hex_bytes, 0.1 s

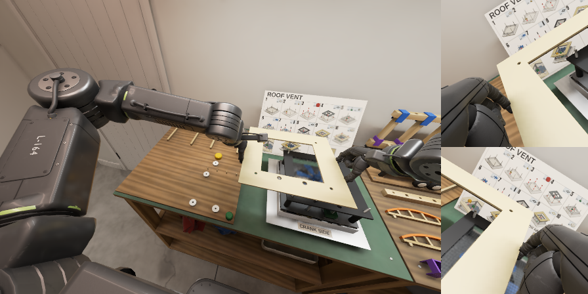R 346 341 267, -22 97 6, 28 0 96, 37, tips 8 5 105, 10 74 105, 5 36 60, -8 34 53, -18 33 49. L 77 343 342, 21 98 -5, -22 0 -97, 35, tips 8 -7 104, 11 -73 106, 6 -37 60, -8 -34 53, -18 -34 48. Base. Camera 542, 0 68 73, 100 0 0

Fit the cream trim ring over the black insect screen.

6F680B7C880080080082B80080080080080080080080080080080080080080080090480483E800800800838800800800800800800800800800800800800800800800800800800
